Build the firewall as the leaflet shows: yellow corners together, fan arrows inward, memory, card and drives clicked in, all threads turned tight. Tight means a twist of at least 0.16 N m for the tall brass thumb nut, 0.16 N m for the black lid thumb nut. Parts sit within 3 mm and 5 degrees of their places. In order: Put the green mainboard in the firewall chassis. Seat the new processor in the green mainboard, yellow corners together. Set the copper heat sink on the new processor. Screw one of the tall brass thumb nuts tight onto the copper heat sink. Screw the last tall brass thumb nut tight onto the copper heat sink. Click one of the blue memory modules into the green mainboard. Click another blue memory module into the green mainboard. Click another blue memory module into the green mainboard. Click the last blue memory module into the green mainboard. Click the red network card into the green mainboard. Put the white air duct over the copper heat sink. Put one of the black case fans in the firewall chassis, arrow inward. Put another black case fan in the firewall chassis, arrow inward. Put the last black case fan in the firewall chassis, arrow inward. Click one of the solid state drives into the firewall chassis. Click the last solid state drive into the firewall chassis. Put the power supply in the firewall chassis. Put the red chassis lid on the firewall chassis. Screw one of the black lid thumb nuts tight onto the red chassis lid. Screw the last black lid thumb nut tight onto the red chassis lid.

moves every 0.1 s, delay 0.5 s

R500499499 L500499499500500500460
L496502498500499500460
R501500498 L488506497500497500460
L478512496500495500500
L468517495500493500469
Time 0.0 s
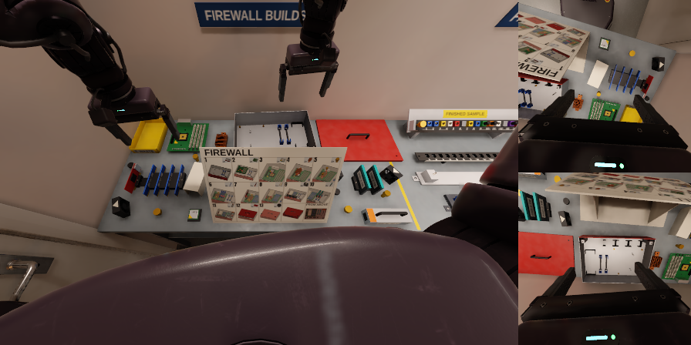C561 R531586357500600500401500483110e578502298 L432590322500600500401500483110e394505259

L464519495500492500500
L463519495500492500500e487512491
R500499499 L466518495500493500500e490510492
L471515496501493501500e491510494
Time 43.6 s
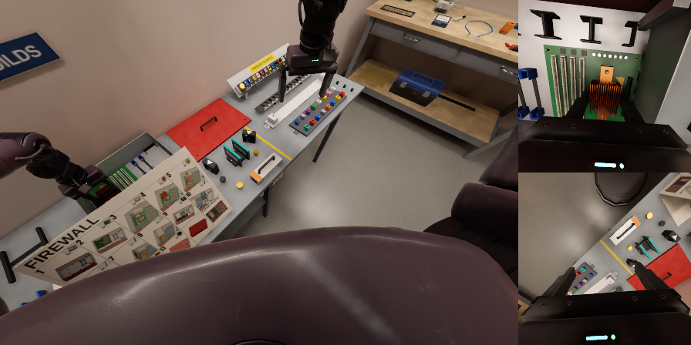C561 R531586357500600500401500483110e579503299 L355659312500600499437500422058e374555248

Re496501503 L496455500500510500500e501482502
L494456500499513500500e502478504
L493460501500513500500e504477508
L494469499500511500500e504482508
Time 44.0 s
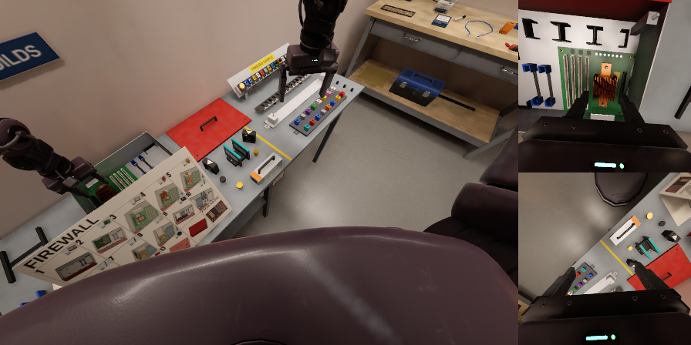C561 R531586357500600500401500483110e579503299 L354644312500600501436500423058e372549244

L496478499500508501500
L499488499
L500495499500501500500
hold
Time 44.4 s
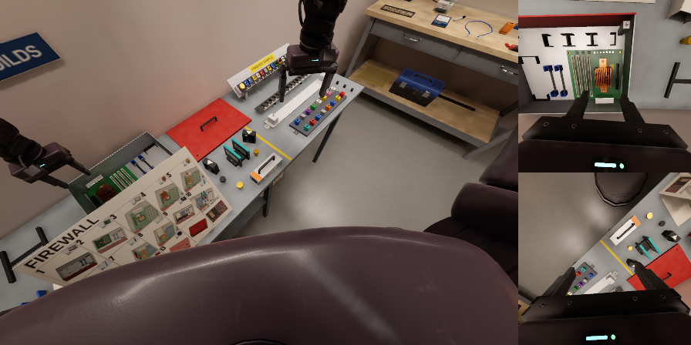C561 R531586357500600500401500483110e579503299 L352626313500600500425500434055e373540243

hold
hold
hold
hold
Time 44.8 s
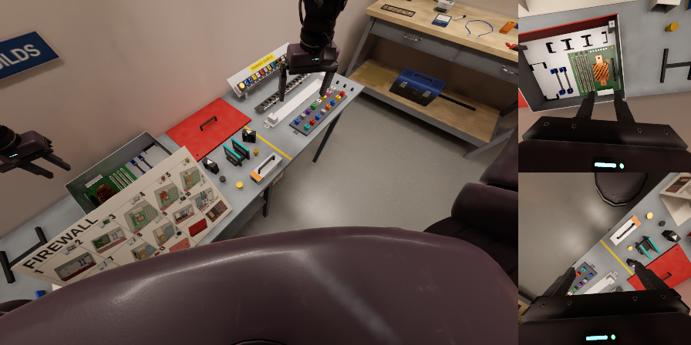C561 R531586357500600500401500483110e579503299 L350617313500600501419500442036e373537243

B499496493
B497488482
L504498499 B495479469
B492472457
B490465447
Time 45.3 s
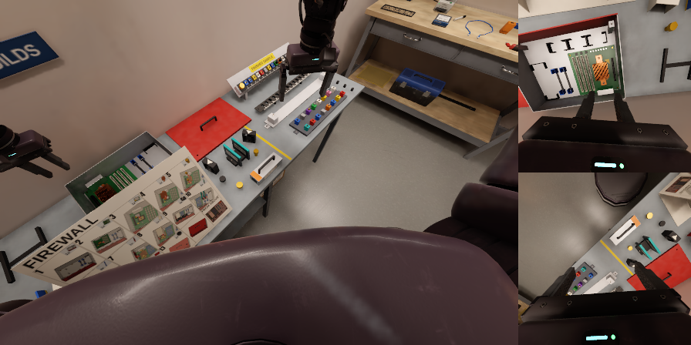C561 R531586357500600500401500483110e579503299 L350617313500600501419500442036e373537243

B488459438
B486455432
B485454428
B485452426
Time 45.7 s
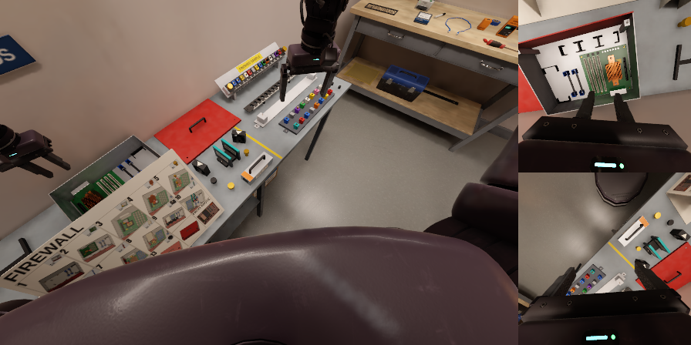C561 R533586357501600500401501483110e582503298 L352618313501600501419501442036e375537243

B485452426
B485454428
B486457432
B488461439
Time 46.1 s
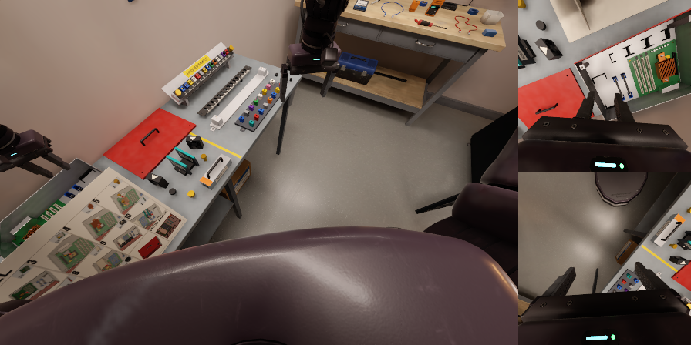C561 R532586357500600500401500483110e579503298 L351617312500600500419500442036e373537242

B490467449
L498500498500500500500 B493474459
B495481470
L497502499 B497489483
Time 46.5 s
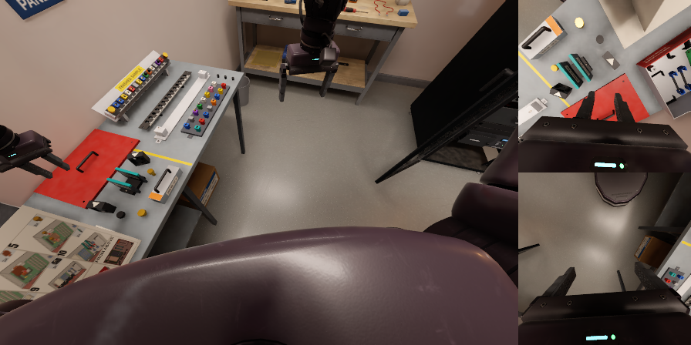C561 R531586357500600500401500483110e578503298 L350617312500600500419500442036e372537242

hold
hold
hold
hold
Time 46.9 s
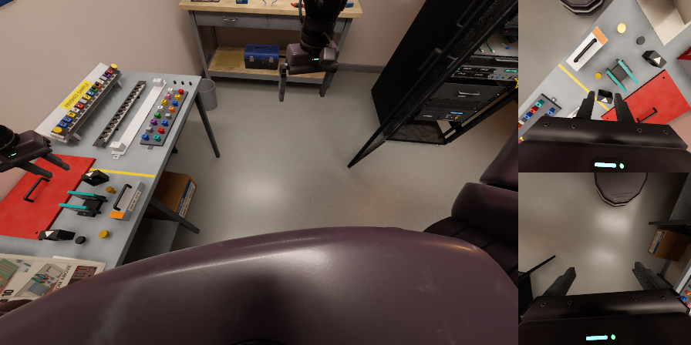C561 R531586357500600500401500483110e577503299 L349616313499600500419500442036e372537243

hold
hold
L502509499500502500500
L500523499500505500500
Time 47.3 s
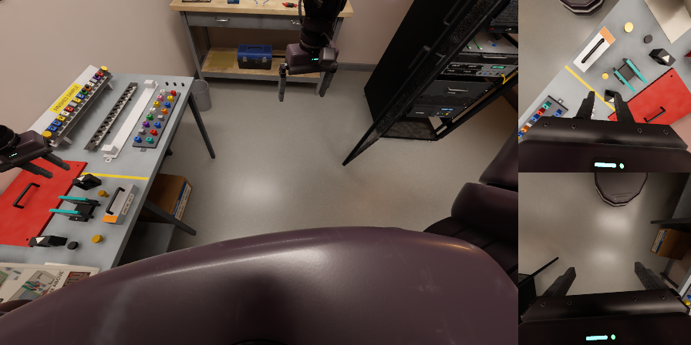C561 R531586357500600500401500483110e579503299 L350618313500600500419500442036e374537243

L499537499500507500500
R499500499 L499545499500508500500
L500546499500506501500
L502542500501504501500
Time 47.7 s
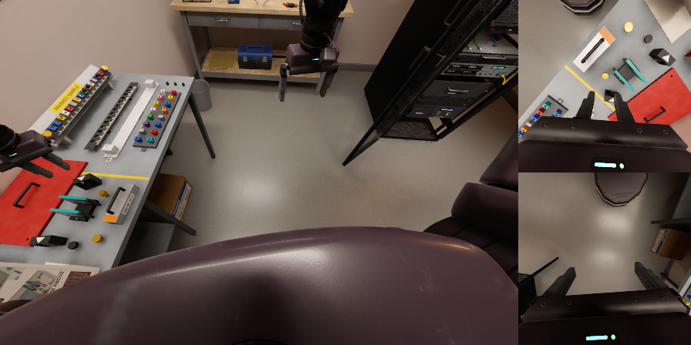C561 R532586357500600500401500483110e579503299 L350619313500600500418500443036e373538244

L502536499
L501530499
L501521499500500500500
L501512499
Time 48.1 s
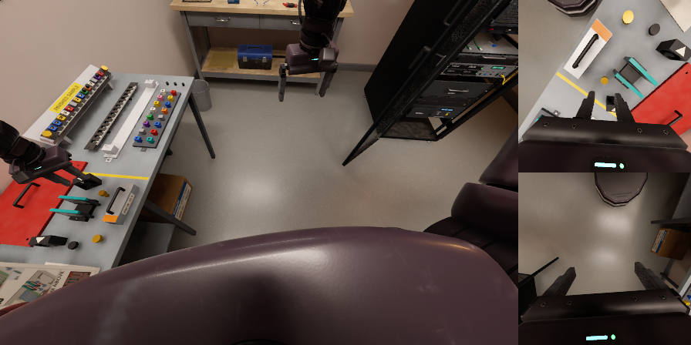C561 R531586357500600500401500483110e579503299 L350638313500600499413500451036e374543247

L501505499
hold
hold
hold
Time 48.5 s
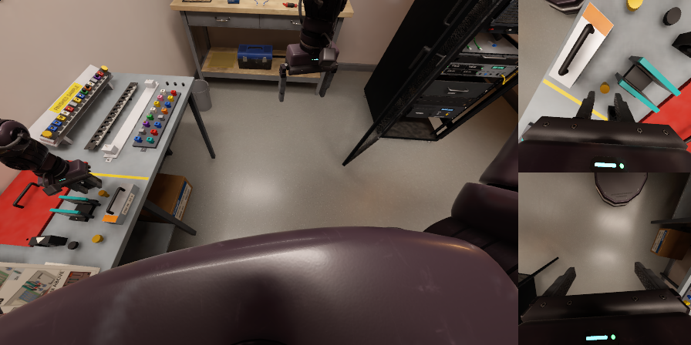C561 R531586357500600500401500483110e579503299 L349652313500600500412500453036e375548250

hold
L501507499
L501515499
L501517499
L501515499500500500474
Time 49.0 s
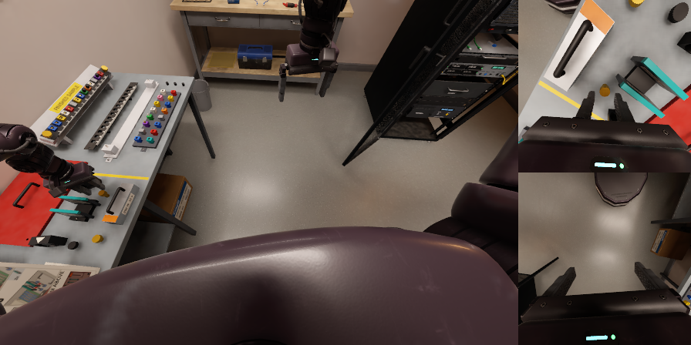C561 R531586357500600500401500483110e579503299 L349653313500600500412500453036e375549251

L501509499
hold
L501498498
hold
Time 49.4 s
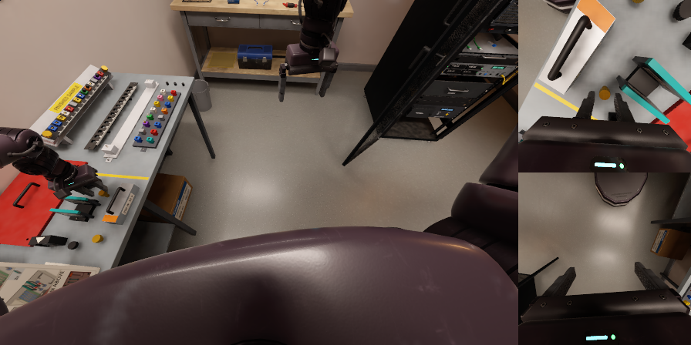C561 R531586357500600500401500483110e579503299 L349658313500600500412500453036e375551252

hold
L501497499
L502489499
L502479499
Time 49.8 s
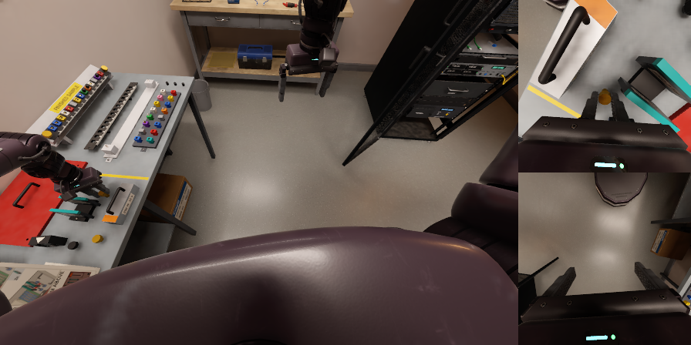C561 R531586357500600500401500483110e579503299 L349661313500600500412500453021e376553254

L502468499
R502499498 L501459499
L501455498
L501457498500499500500
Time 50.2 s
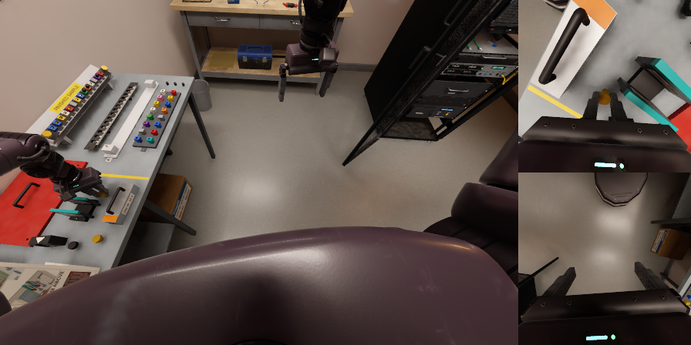C561 R531586357500600500401500483110e579503299 L349660313500600500412500453021e376552253

L495464496500493500500
L488472493500486500500
L478483488500477500500e501494501
L471493484500469500500
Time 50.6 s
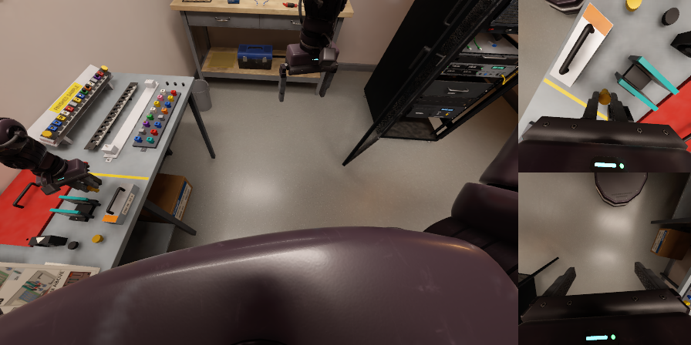C561 R531586357500600500401500483110e579503299 L349643313500600500412500453021e374546248

L470497484500468500500
L474499485500472500500
L482499490500480501500
L491499494500487501500
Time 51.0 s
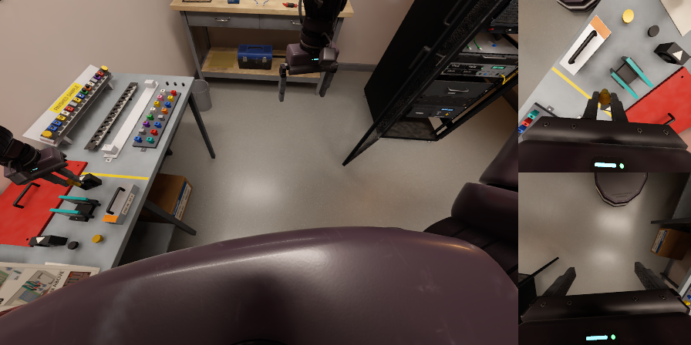C561 R531586357500600500401500483110e579503299 L343631310500600500424500435021e373543244

L497498497500494500500
hold
hold
hold
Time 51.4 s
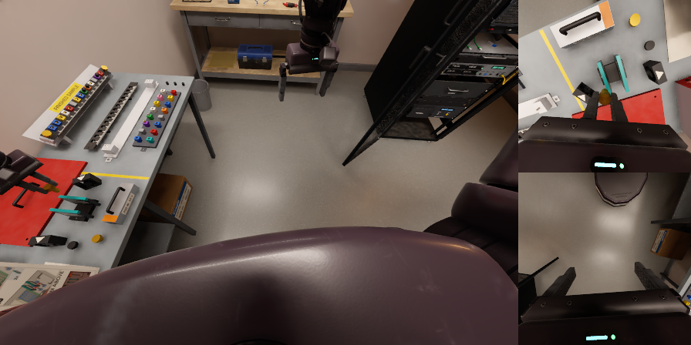C561 R531585357500600500401500483110e579503299 L332631305500600500456500410021e373544245

hold
B500501501
B502504507
B506509518
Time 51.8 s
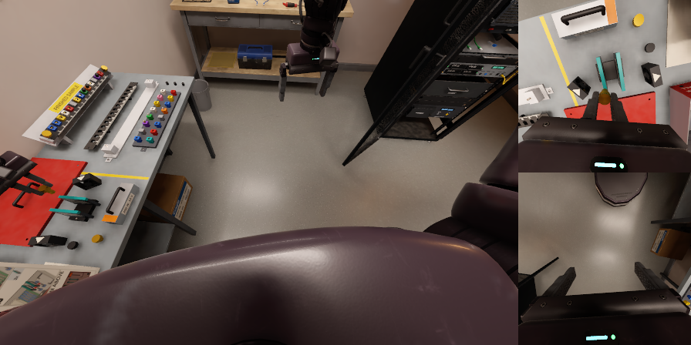C561 R531585357500600500401500483110e579503299 L331631304500600500461500408021e373544246

B511516531
B515523543
B517529553
B519533561
B522536568
B523538573
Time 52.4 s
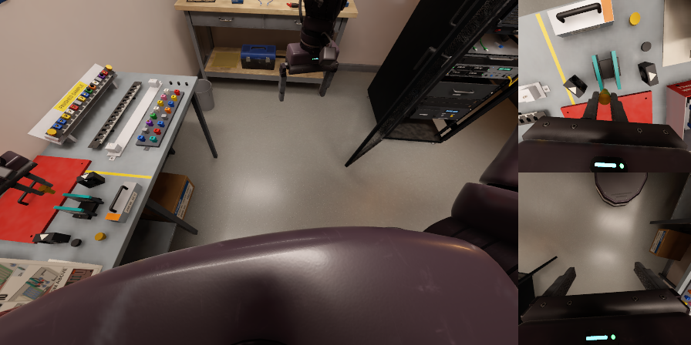C561 R531585357500600500401500483110e574503301 L330630304500600500461500408021e370544245

B523540575
B523540574
B523539572
B521536569
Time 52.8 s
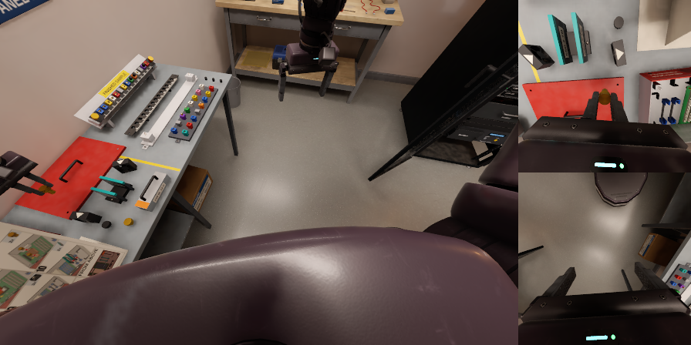C561 R531586357500600500401500483110e574502301 L330631304500600500461500408021e370544243

L503498498 B519533562
B517528553
B514523543
B510516532
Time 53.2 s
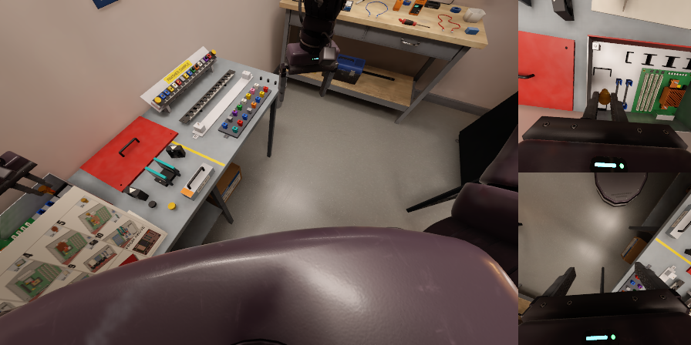C561 R531585357500600500401500483110e574502301 L331631304500600500461500408021e370544242

B506510519
hold
hold
hold
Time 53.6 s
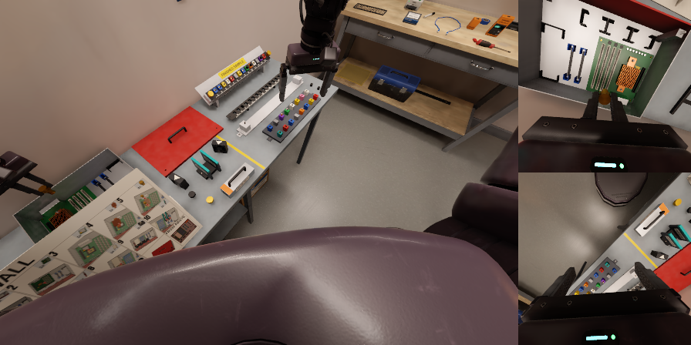C561 R532585357501600500401500483110e578502300 L331631304500600500461500408021e373544243

hold
hold
hold
hold
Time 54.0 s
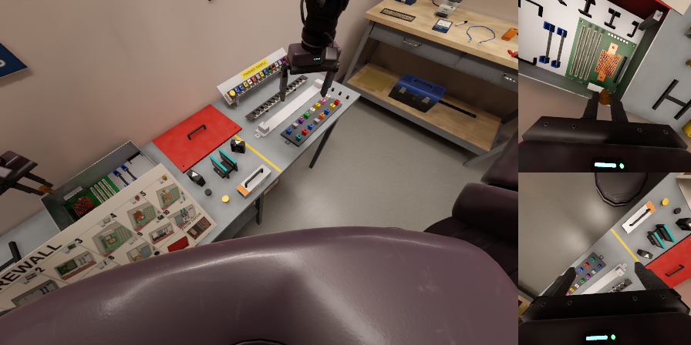C561 R532585357500600500401500483110e581503298 L332631304500600500461500408021e374544245

hold
hold
L504502502
R501500499 L505508505
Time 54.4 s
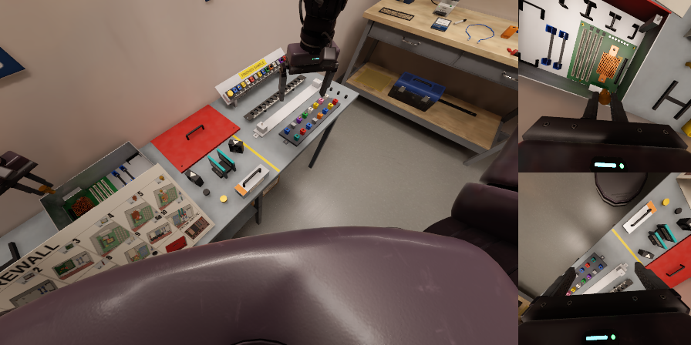C561 R531585357500600500401500483110e578503299 L330631304500600500461500408021e373544246

L504519504500501500500
L502528501
L501530499
L502525499
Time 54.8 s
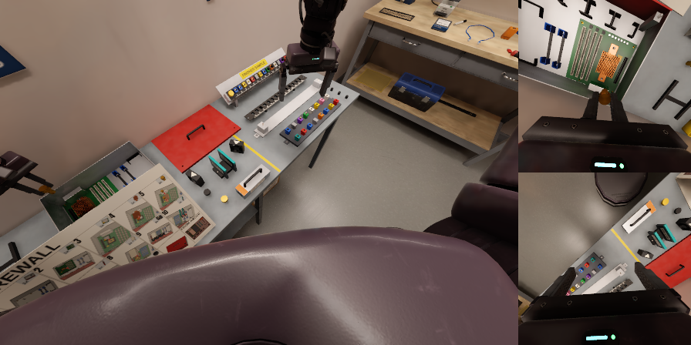C561 R532585357500600500401500483110e579503299 L331631304500600500461500408021e373544246

L502516498
L502509498
L502503499
hold
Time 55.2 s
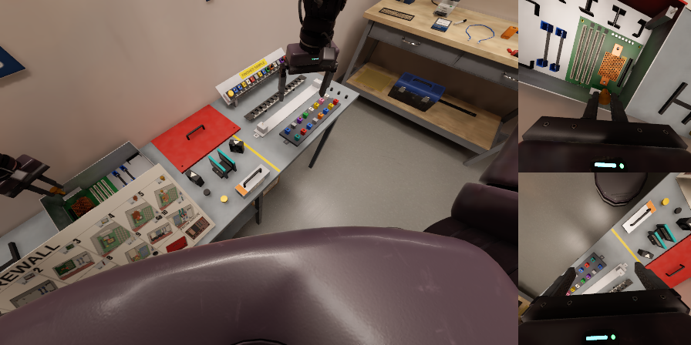C561 R531586357500600500401500483110e579503299 L332641306500600500460500408021e374549249

hold
hold
hold
hold
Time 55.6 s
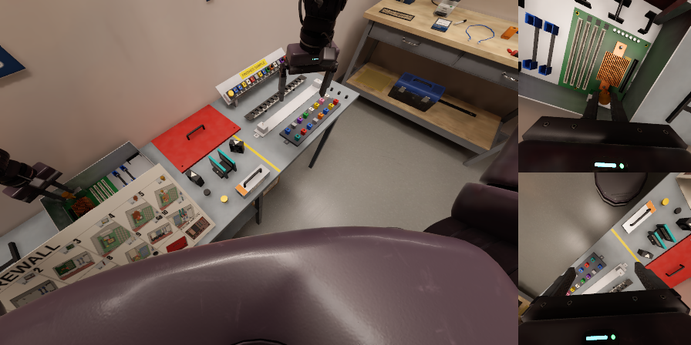C561 R531585357500600500401500483110e579503299 L332648306500600500460500408021e375551251

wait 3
L502502499
L502505499
L502506499500500501500
L502506499
L502507498
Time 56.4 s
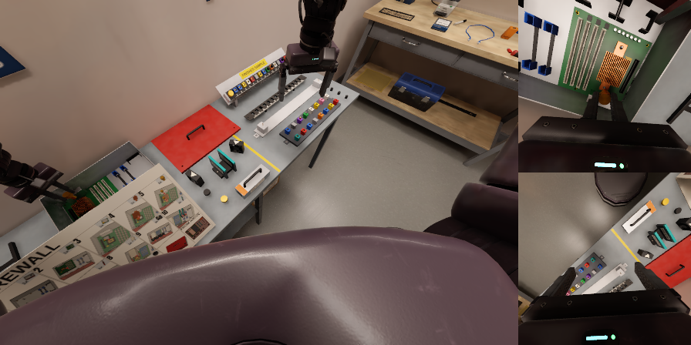C561 R531585357500600500401500483110e579503299 L332648306500600500460500408021e375551251

L501506499
L501503499
hold
hold
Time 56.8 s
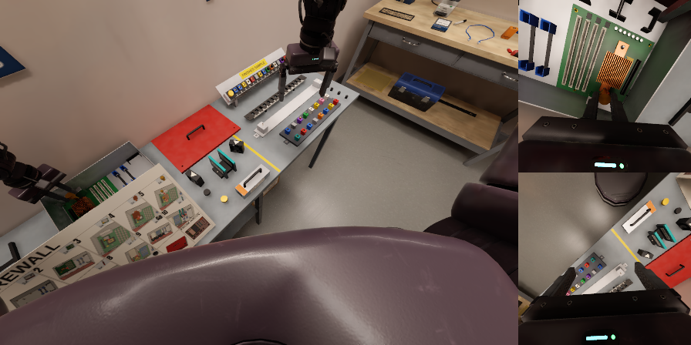C561 R531585357500600500401500483110e579503299 L332651306500600500460500408021e375553251

L502499499500522500500
L502499499500544500500
L502499499500552500500
L502499499500552500500
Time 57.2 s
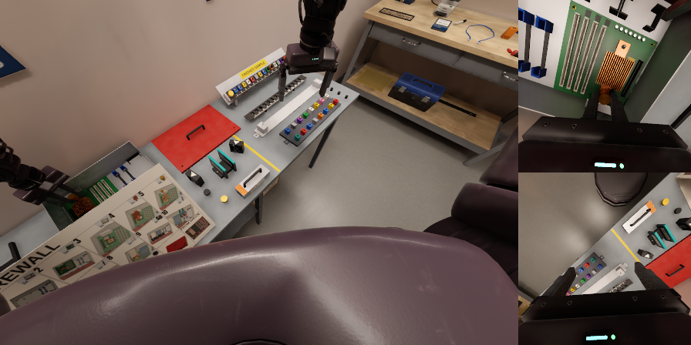C561 R531585357500600500401500483110e579503299 L332653306500600500460500408021e375554252

L502499499500552500500
L502499499500552500500e503502504
L502499499500552501500
L502499499500552500500e503503504
